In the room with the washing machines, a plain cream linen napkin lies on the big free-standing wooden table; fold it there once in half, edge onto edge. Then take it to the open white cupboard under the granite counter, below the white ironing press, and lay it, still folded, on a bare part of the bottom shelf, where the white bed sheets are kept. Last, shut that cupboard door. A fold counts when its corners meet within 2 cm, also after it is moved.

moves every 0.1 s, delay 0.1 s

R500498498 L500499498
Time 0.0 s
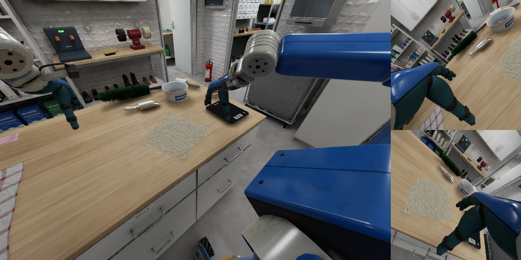C541 R520568355500600500451500587096t515488623i521606624m504606625e608519298 L411560337500600500549500413096t515512623i521394624m504394625e378543252 E470541

E510500
E536500
R500499499 E568500
E595500
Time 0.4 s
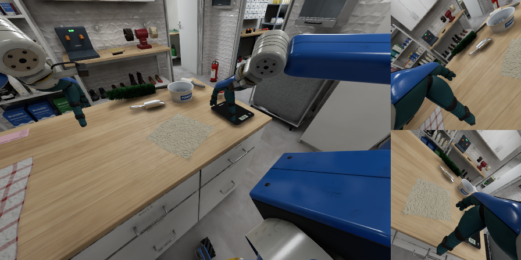C541 R528568353500600500457500590096t515488623i521606624m504606625e612519290 L419561343500600500543500410096t515512623i521394624m504394625e380543260 E474541

L499498499 E603500
E588499
E557499
hold
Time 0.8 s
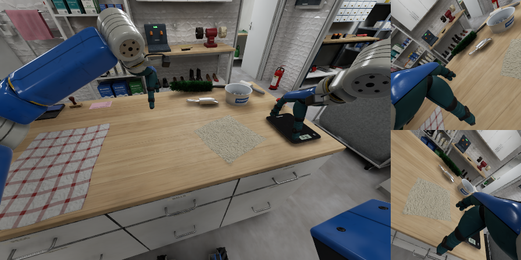C541 R574569333500600500495500600096t515488623i521606624m504606625e627519242 L469560366500600500505500400096t515512623i521394624m504394625e401543304 E496541

hold
hold
hold
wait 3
B497495501
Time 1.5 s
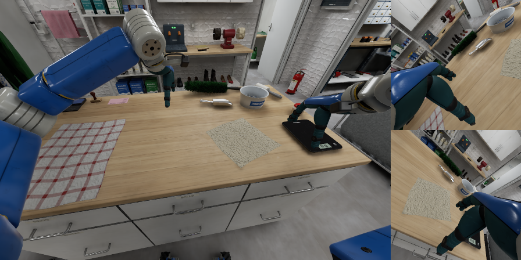C541 R580569328500600500501500600096t515488623i521606624m504606625e627519234 L477560367500600500499500400096t515512623i521394624m504394625e406543310 E500541

B492487503
B487477506
B482469508
B478461510
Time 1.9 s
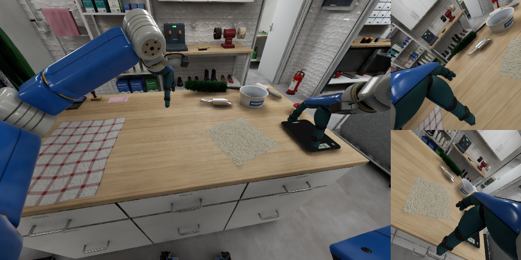C541 R581568328501600500501500600096t515488623i521606624m504606625e631518232 L478561367501600500499500400096t515512623i521394624m504394625e410543308 E500541

B474454512
B471449514
B467444515
B465441515
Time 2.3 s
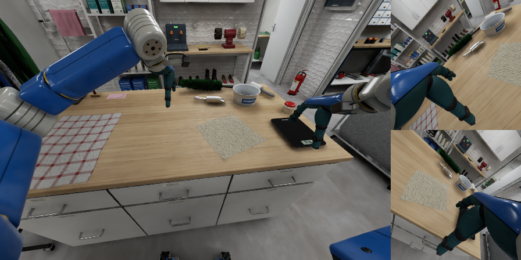C541 R581568328500600500501500600096t515488623i521606624m504606625e628518233 L478561367500600500499500400096t515512623i521394624m504394625e407543310 E500541

B465439516
B465438516
B465438516
B466441515
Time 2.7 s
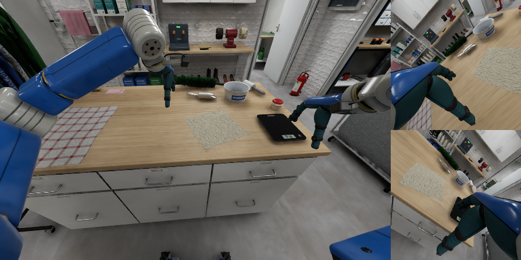C541 R580568328500600500501500600096t515488623i521606624m504606625e631519233 L477560367500600500499500400096t515512623i521394624m504394625e409543308 E500541

B468444514
B470448513
B474454512
B478462510
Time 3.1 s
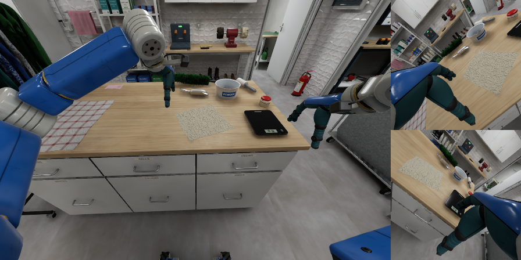C541 R580569328500600500501500600096t515488623i521606624m504606625e627519234 L477560367500600500499500400096t515512623i521394624m504394625e405543310 E500541

B482469508
B486477506
B492487504
hold
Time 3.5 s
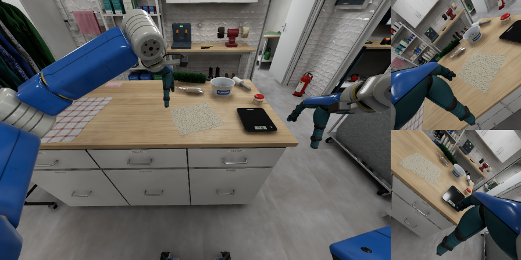C541 R579569328499600500501500600096t515488623i521606624m504606625e626519235 L476560367499600500499500400096t515512623i521394624m504394625e404544310 E500541

hold
hold
hold
hold
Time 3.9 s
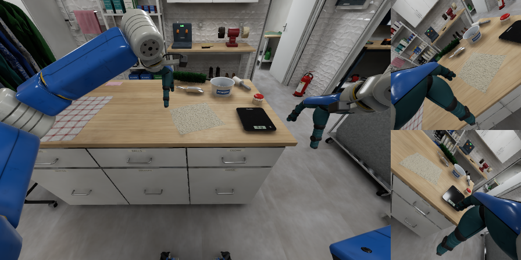C541 R580568328500600500501500600096t515488623i521606624m504606625e628519234 L477561367500600500499500400096t515512623i521394624m504394625e406544310 E500541

hold
hold
hold
hold
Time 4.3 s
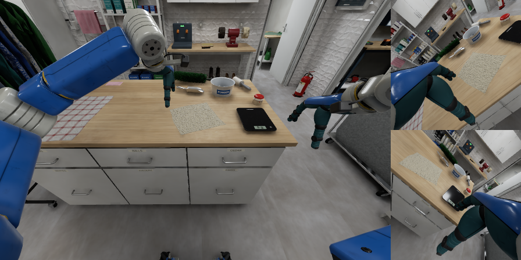C541 R580569328500600500501500600096t515488623i521606624m504606625e627519234 L477560367500600500499500400096t515512623i521394624m504394625e406543310 E500541

hold
hold
R497500502t500501500i500499500m500499500 L500502501501500500500t500498500i500501500m500501500
R494502507501499500500i500499500m500499500 L501506504t500492502i500505501m500503500
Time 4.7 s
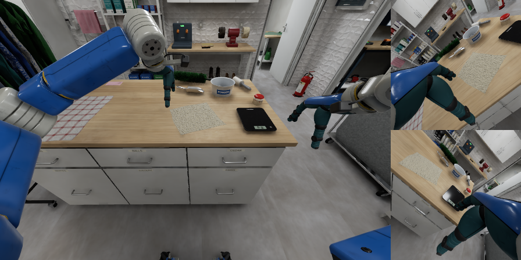C541 R580569328500600500501500600096t515488623i521606624m504606625e628519235 L477560367500600500499500400096t515512623i521394624m504394625e406544310 E500541

R490504514502498500500t500511503i500493502m500494500 L502513509502501500500t500496501m500505500
R486507521503497500500t500505501i500495501m500495500 L503518513503501500500t500491502i500507502m500502500
R482510528504496501500t500502501i500497501m500501500 L504524518505502499500t500480503i500513503m500506501
R478512534504496501500t500505501i500496501m500500501 L506529521506502499500t500490500i500510500m500510500
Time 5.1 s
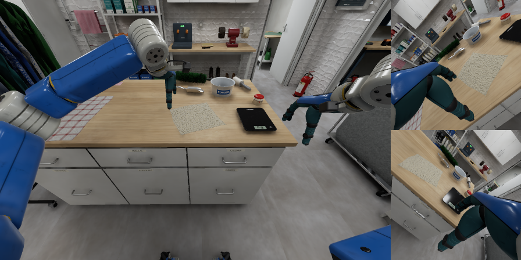C541 R577570333500600502499498600091t515495625i521600626m504602625e630527242 L478565371500600502498502400092t515506625i521400626m504398625e406546311 E500541

R474514540505495501500t500503500i500496500m500495500 L507535525507502499500t500495499i500507499m500512500
R470516544506494501500t500508500i500492500m500489500 L508538528508503500500t500500498i500503498m500511500
R469517546506494501500t500501499i500499499m500490499 L507540530508503500500t500495499i500507499m500512500
R469517546506494501500t500506499i500494499m500492500 L508540528508503499500t500492500i500510500m500512500
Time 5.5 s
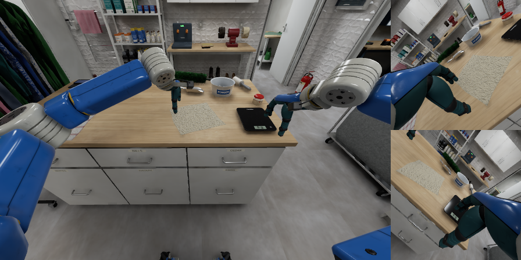C541 R567577351497600509492491599079t515501625i521593626m504595626e629549268 L482580382501599512494512401066t516493625i521412626m504412626e409556312 E500541

R470516545507494500500t500505500i500497500m500498500 L507537526508502499500t500490500i500512500m500512500e509521502
R470516545507494500500t501517500i500489500m500495500 L506533523507502499500t500490500i500512500m500512500e509518502
R471516545507494501500t500504500i500496500m500495500 L505526519506502500500t500491500i500507500m500506500e509514502
R470517546507494501500t500506500i500492500m500490500 L504522516505502499500t500490500i500506500m500506500
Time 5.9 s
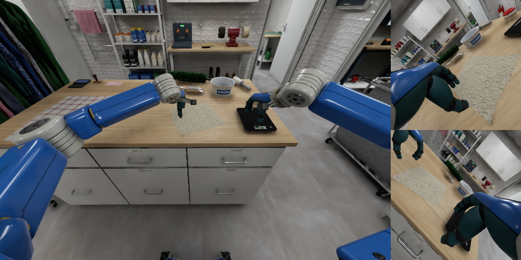C541 R557583367496599515485485598067t515508625i521588626m504590625e623557280 L485593391502598520492520402043t516484625i521425626m504425626e411562312 E500541

R471517546507494501500t500503500i500497500m500497500 L503515511504501499500t500499499m500502499
R470517546506494501500t500515498i500490499m500496499e468518531 L502510507t500489497i500511498m500507498
R471517547506494501500t500506500i500495500m500495500e467514529 L500503503502500500500t500497500i500503500m500503500
R471516546507494501500t500503500i500495500m500489500 Lt500488497i500507498m500503499
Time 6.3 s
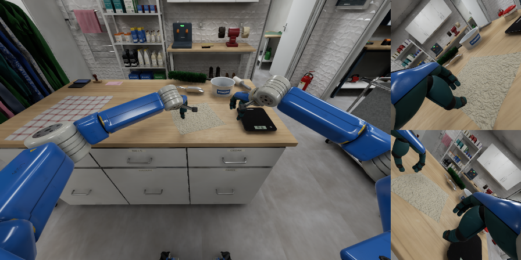C541 R544592388493597523476476594046t515520624i521578625m504582625e608567296 L487601397503597525490525404024t516473623i521435625m504433624e414567312 E500541

R474515542507495501500t500502500i500495500m500489500 Lt500501501i500497501m500500501
R476513538506495502500i500495500m500495500
R481510532505496501500t500504500i500495500m500495500
R485508526504497501500t500503500i500495500m500496500 Li500499500
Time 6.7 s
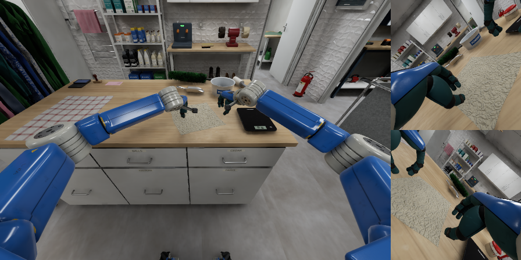C541 R534598404490595529470469590035t516522624i521572625m504572625e596571304 L487601397503597526490526404023t515472624i521434626m504433625e414567312 E500541

R490505518503498501500t500503500i500495500m500496500
R493503512t500503500m500499500
R497501506502499500500t501514497i500491498m500496499
Rt500504499i500497499m500498500
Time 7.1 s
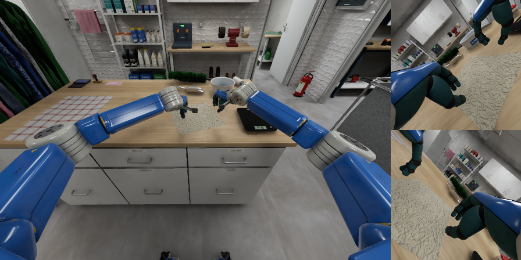C541 R530600411488594531468467589028t516525624i521567625m504568625e591572306 L487601397503597526490526404024t515473624i521433625m504433625e414567312 E500541

R500498499501500500500t499498500i500502500m500500501
hold
Rm500501500 L500499499
Rt500499501
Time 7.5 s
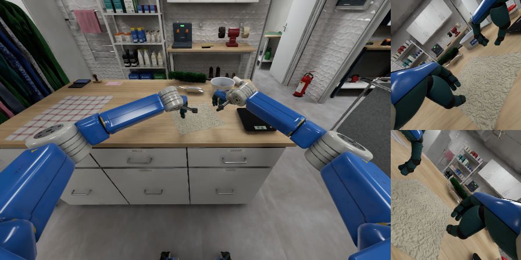C541 R530601412488594532468466588025t515527624i521567625m504567626e591572307 L487601397503597526490526404024t515473624i521433625m504433625e414567312 E500541

hold
R500497498 L500498498
hold
R500497498
L500498499
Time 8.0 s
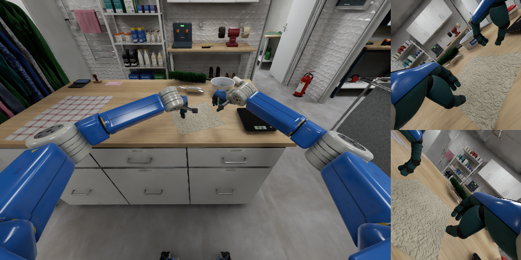C541 R530600412488594532468466588025t515527625i521567625m504567625e591572307 L487601397503597526490526404024t515473624i521433625m504433625e414567312 E500541

L500498499
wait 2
Re499500502 L500497499e501502501
R500497498e499503502 Le501504502
Re499506503 Le501507502
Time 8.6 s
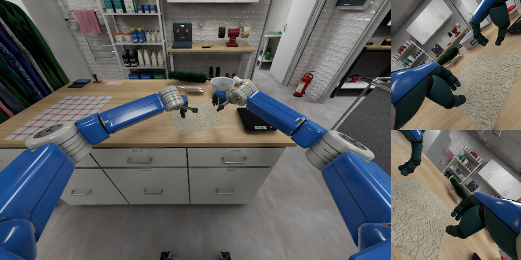C541 R530599412488594532468466588025t515527625i521567625m504567625e591571307 L487600397503597526490526404024t515473624i521433625m504433625e414566312 E500541

Re499508503 Le501509502
Re498510504 Le501510502
R499498499e498511504 Le501511502
R499498499e498510504 Le501510502
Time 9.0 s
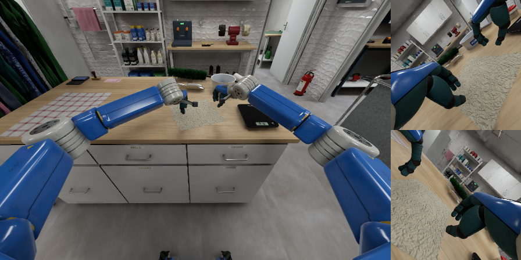C541 R530592412488594532468466588025t515527625i521567625m504567625e592567307 L487593397503597526490526404024t515473624i521433625m504433625e414562313 E500541

Re498509503 Le502509502
R500499499e498507502 L499499499e502507501
Re498505502 Le502505501
hold
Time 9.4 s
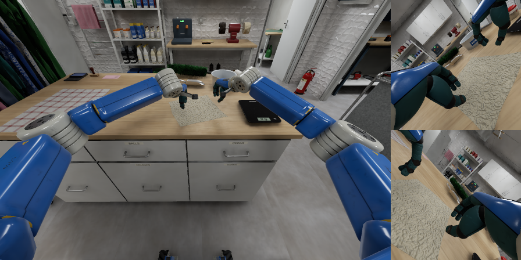C541 R530586412488594532468466588025t515527625i521567625m504567625e592564308 L487586397503597526490526404024t515473624i521433625m504433625e414559314 E500541

L500499498
hold
hold
hold
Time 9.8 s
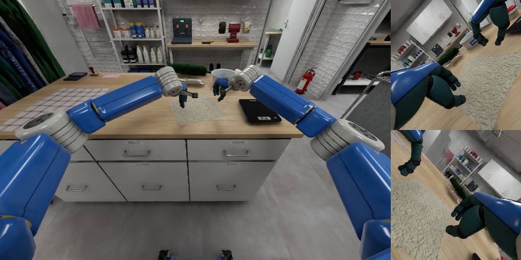C541 R530585412488594532468466588025t515527625i521567625m504567625e592564308 L487585397503597526490526404024t515473624i521433625m504433625e414559314 E500541

R498509499 L498509499
R496520500 L496520499
R494532500 L495532499
R493535501 L495534500
R495531500 L496530499
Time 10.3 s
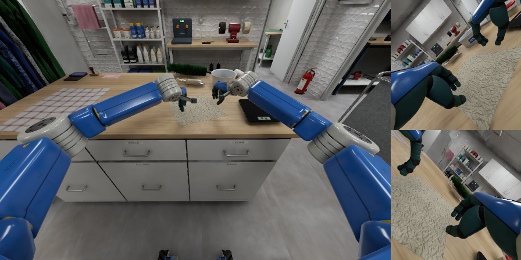C541 R529592412488594532468466588025t515527625i521567625m504567625e591567308 L486592397503597526490526404024t515473624i521433625m504433625e413563313 E500541

R498521499 L497522499
R500512499 L499513499
R500508499 L500508499
L500503499
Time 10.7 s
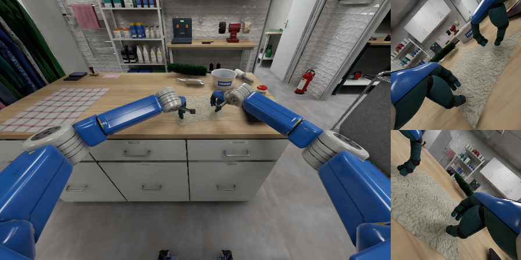C541 R528602413488594532468466588025t515527625i521567625m504567625e589573307 L485603397503597526490526404024t515473624i521433625m504433625e413568311 E500541

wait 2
Rt500499500
R500500499 Lt499501500
R500502499t500498500 L500501499
R500504499 L500503499t499502500
R500505499 L500504499
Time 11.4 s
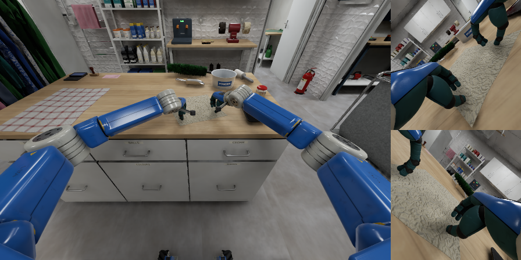C541 R528603413488594532468466588024t515528624i521567625m504567625e589573308 L485603397503597526490526404024t515472624i521433625m504433625e413569312 E500541

hold
Rt501496501 Lt500504501
hold
Rt501495501
Rt501494501 Lt500505501
R499504498499500500500 L499503499
R499504495t501493501 L498503498t500506502
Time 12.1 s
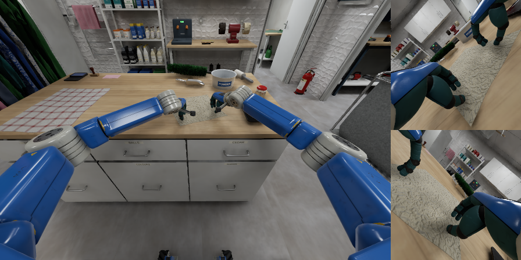C541 R528603413488594533468465588023t515529624i521567625m504567625e589573308 L485604398503596526490526404023t515471624i521433625m504433625e413569312 E500541

R498503489498501500500t501493502 L497502494499501500500
R498502483498502499500t501492502 L496502490499502500500t500507502
R497502476498503499500t501491502 L495502486500503500500t500508501e489499495
R497502471498503499500t501491502 L494502484500503500500t499508501
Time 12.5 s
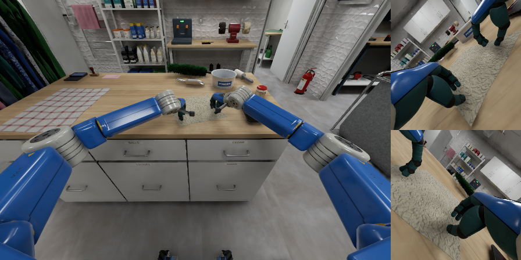C541 R527603409489594531468467589022t515530624i521567625m504567625e591574307 L484603396503597526489526404023t516471624i521433625m504433625e411569311 E500541

R497503468497503500500t501491502 L493502482500503500500t499509501
R497503468497504499500t501491502 L493502482500504500500
R496504468497504499500t501491501e511504492 L493503482500504500500
R496504468498504499500e511503492 L494503482499504500500
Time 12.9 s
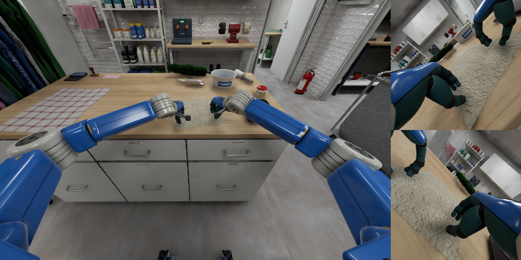C541 R526603398491595529472469591024t515528624i521567625m504567625e596576303 L482603390504596526485526405025t515473625i521433625m504433625e405569308 E500541

R496504467498504499500 L494503482499504500500t499507501
R497504468497504499500 L494503482499504501500
R497504471497503499500 L494503484
R497503475 L494502486500502500500
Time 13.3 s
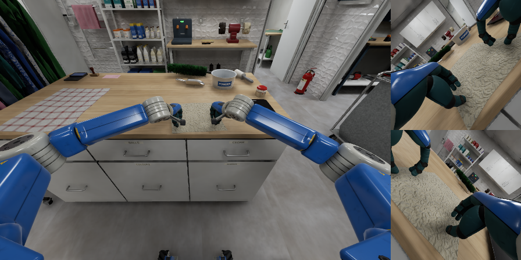C541 R524603386493596527477472593025t515527624i521567625m504567625e600576300 L480603383506597526480526406025t515473624i521433625m504433625e400569305 E500541

R498501481498502500500 L496500489500502500500
R498497487 L497497492
R499490493 L499490496
R500483497 L499483498t499504500
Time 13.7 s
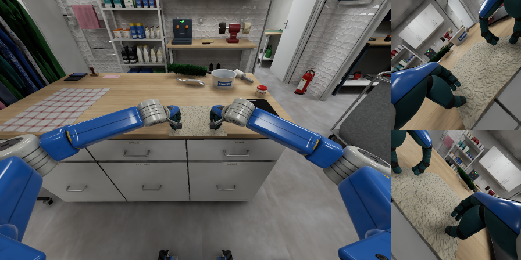C541 R524603378494597525479474594030t516522625i521567625m504567625e602577299 L478603379506597525478526406029t515477625i521433625m504433625e396568302 E500541

R500478498t500501500 L500477499500501500500t500498500e500485503
R500478498t499506499 L500478499t500495499
R500482499t499507499 L500482499t501494499
R500487500 L500488499
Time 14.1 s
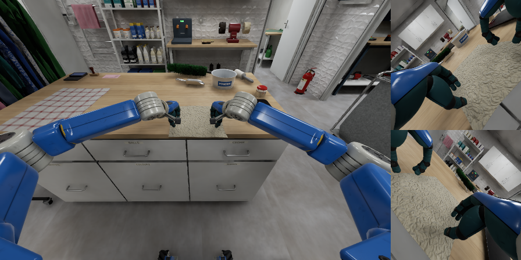C541 R524596378494597525479474594029t515523625i521567625m504567625e602573300 L478596378506597525477526406028t515476625i521433625m504433625e396563303 E500541

Lt500498500
R500497499
hold
L500498499
hold
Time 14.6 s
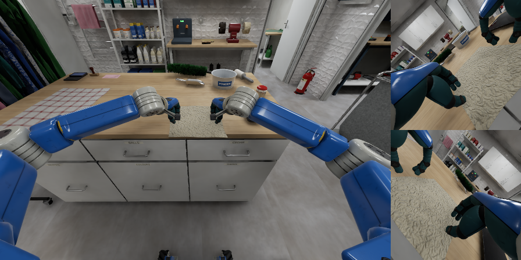C541 R524593378494597525479474594026t515526624i521567625m504567625e602573300 L478593378506597525477526406025t515473625i521433625m504433625e396562303 E500541

R501499497501500500500t500499500i500501500m500501500 L500499497501500500500t500501500i500499500m500499500
R502500493503500500500 L500500493503500499500
R503501486507501501500t500498500i500503500m500503500 L500501487507499498500t500503500i500497500m500497500
R504501478511501502500t500498500 L500501479511499498500
R506502471514501503500t500496500i500505500m500504500 L500503472514499497500t500505500i500495500m500495500
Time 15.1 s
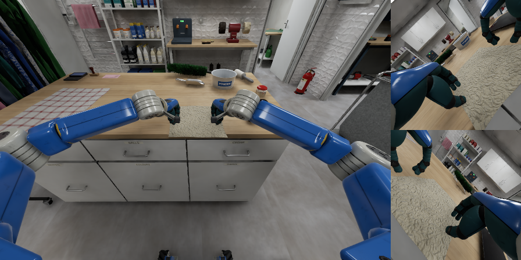C541 R524594375494595531480469593029t515525624i521569625m504569625e605575296 L478594375507595531478532408029t515475625i521431625m504431625e393565300 E500541

R508504466517500504500t500496500m500503500e523520469 L500504466517500496500
R508507464519500505500t500495500i500505500m500505500e522523465 L499506465519499496500t500505500i500495500m500495500
R507509467520501505500t500496500e517527464 L499509468520499496500
R505514473520501504500t500495500i500504500m500505500 L499514474520499496500t500505500i500496500m500496500
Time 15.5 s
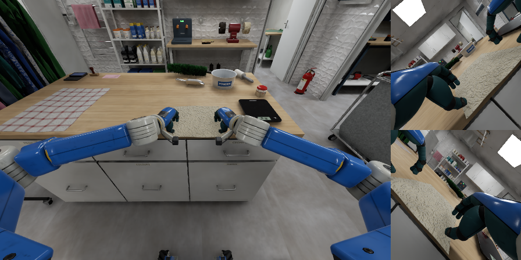C541 R527595363489585552483447583039t515520624i521574625m504574625e613584283 L478596364511585551481553417039t515480625i521426625m504426625e387575291 E500541

R503519480520500504500 L499519481520500495500i500497500m500497500
R502523487520500504500t500496500i500504500m500504500 L499523488520500495500t500504500i500496500m500496500e499538474
R502524495519500504500 L499524495520500496500
R502522502519500504500 L499523502519500497500
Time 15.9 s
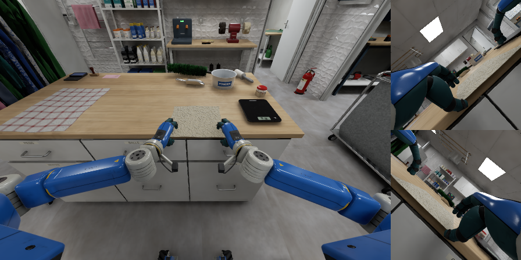C541 R528601357485570570486429569047t515516624i521578625m504578625e615595272 L478601359516570569485571431047t515484625i521422625m504422626e385586284 E500541

R501518509518500504500e486531477 L499518508518500497500
R501511514517500503500t501501500i500498500m500498500e484524487 L499510513516500497500t500499500i500502500m500502500
R501504517515500502500 L499503516514500497500
R501497515512500502500t500505500i500495500m500495500 L499497515512500497500t501495500
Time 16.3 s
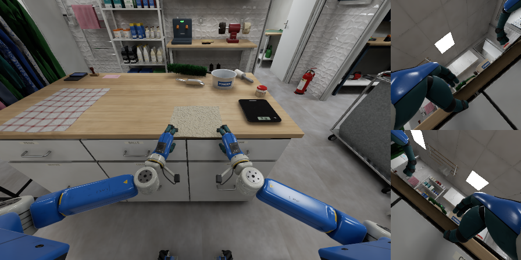C541 R528609362482549586490413548049t515515624i521578625m504579625e609609262 L478609363519549585489587452048t515485625i521422625m504421626e389599277 E500541

R501493509510500502500t500505500i500498500m500499500 L499493510510500498500t501483498i500509499m500505499
R501490503508500502500t501514498i500492499m500496499 L500490504508500498500t500495500i500505500m500505500
R501490498506500501500t500504500i500496500m500495500 L499490499506500499500t500498500i500505500m500505500
R501492496504500501500t500503500i500496500 L499491498505500499500t500497500i500504500m500505500
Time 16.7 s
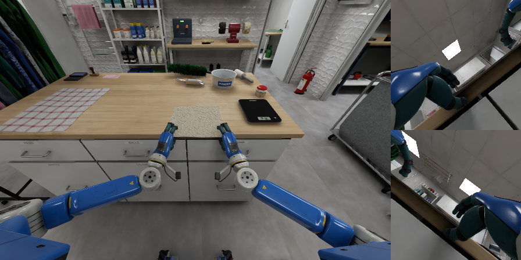C541 R529607365481538591492408537038t515522624i521574625m504576625e606611262 L477607366521539590492592462036t515478624i521428625m504426625e391601277 E500541

R501495496t499501501i500497501m500496501 L499495498m500505500
R500498497i500497500m500495500 L499498498t500495500i500504500m500505500
R500500497t500503500i500496500m500495500 L499500498t500495500i500504500m500505500
R500501498t500504500i500495500m500494500 L500502498t500495500i500504500m500505500
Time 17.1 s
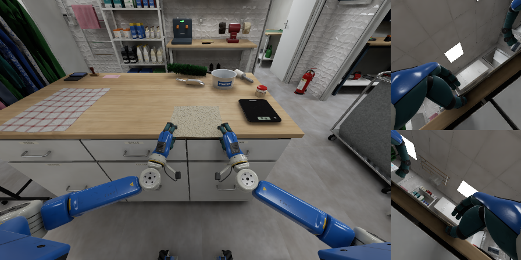C541 R529605364481535592493406534029t515526624i521569625m504569626e606611261 L477605366521535591493594466029t516476625i521432625m504432625e391601276 E500541

R500502498t500505500m500495500 L500502498t499494500i500504500m500504500
R500502498i500496500m500495500 L500502498t499494500i500504500m500505500
R500502498t500504500i500495500m500496500 L500502498t500495500i500504500m500504500
R501502498t500504500i500495500m500495500 L500502499t500494499i500504500m500505500
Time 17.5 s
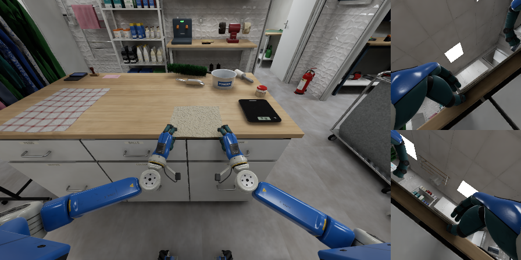C541 R529606364481535592493406534017t515531624i521563625m504562626e606612260 L477606365521535591493594466017t515470625i521438625m504438625e391602275 E500541

R500502498t500505500i500495500m500496500 L500502499t500494499i500504500m500504500
R500502498t500505500i500495500m500494500 L500501499t500494500i500504500m500505500
R500501499t500505500i500495500m500494500 L500501499i500505500m500505500
Rt500505500i500495500m500494500 L500500499t500495500i500505500m500505500
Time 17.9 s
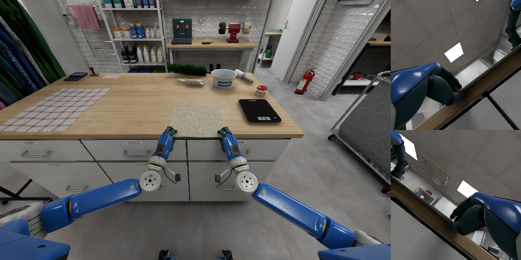C541 R529607363481535592493406534007t515536625i521558625m504557626e606612260 L477607365521535591492594466008t515465625i521442625m504443625e391602275 E500541

R500500499t500505500i500494500m500494500 Lt500493499i500505500m500505500
Rt500505500i500494500m500494500 Lt500493500i500505500m500506500
Rt500507500i500493499m500494499 L500499500t500492499i500505499m500507499
Rt500508499i500493498m500498498 L500500500t500494499i500507499m500502499
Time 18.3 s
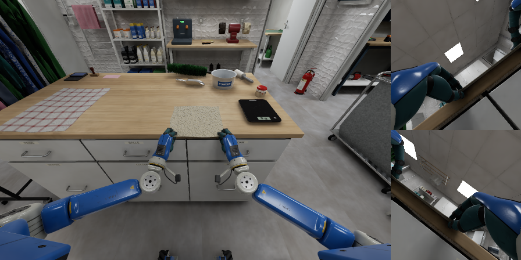C541 R529607363481534592493406534000t515538626i521554627m504552627e606612260 L477607365521534592493594466001t515463626i521447626m504447627e391602275 E500541

Rt501514495i499489496m500492496 L500501500t501485495i499509497m500507497e500498502
Rt503529488i497478491m501486494 Lt502471488i498517493m501511494e500498502
Rt505542479i496470485m502482491 Lt504460479i497525487m501516491
Rt505543478i495470484 Lt505459478i497527486
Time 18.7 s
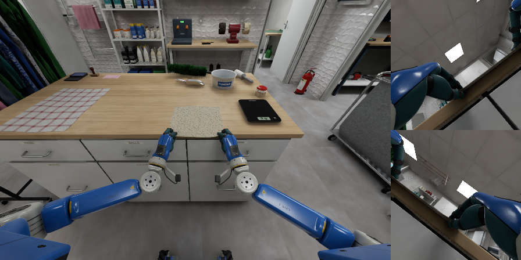C541 R529607363481534592493406533000t515539626i522553626m503551627e606612260 L477607365521534592493594467000t516462626i522448626m504448627e391602276 E500541

Lm500516491
hold
hold
R501500501498500499500m502486491 L500499501498500501500
R501495502496500499500 L499495502496500501500
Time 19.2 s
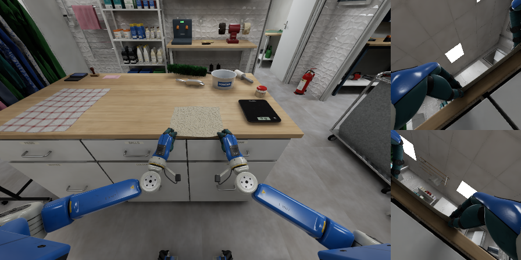C541 R529607364481534592494406533000t516541626i522553626m503548626e606613260 L477607365521534592493594467000t516460625i521448626m506448627e391602276 E500541

R501487505494500498500 L499487504493500502500
R501479506491500498500 L499480506491500502500
R501471507489500497500i495470484e513474524 L499470508489500503500e492475516
R502465507487500497500e516465531 L499465506488500503500t504465482i498523488m499514492e491468519
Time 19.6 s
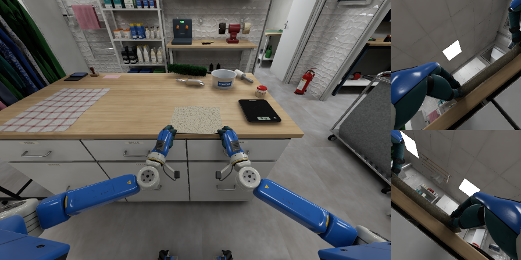C541 R529602365481542589492409542000t516542626i523553626m504545625e609607265 L477602366520543588491590458000t516459625i521448626m506448627e389596279 E500541

R502459505486500496500e516457535 L498458504486500503500t505462479i497526486m499516491e490460522
R502456502485501496500e514453534 L498456501485499503500e492456522
R501453500484500496500e511448534 L498452499484499504500e494451523
R501451498483500496500e508445533 L499451497483500504500e496448522
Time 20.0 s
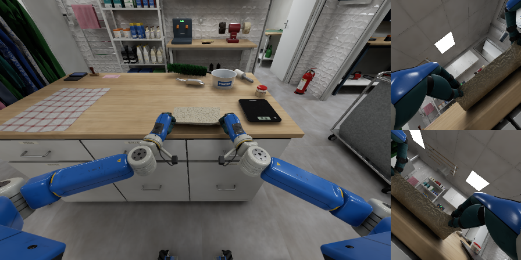C541 R529589367483556581489417555000t516543625i522553627m504545625e613595274 L477589367519557580488582445000t516458625i522448626m506448627e386585285 E500541

R501449496483500496500e505444531 L499449496483500504500e498446520
R501449494483500496500e501445527 L499449495484500504500e500447517
R501449493484500496500e498448524 L499449492484500504500e504449513
R501449490485500496500e495451521 L499449490485500504500e505452510
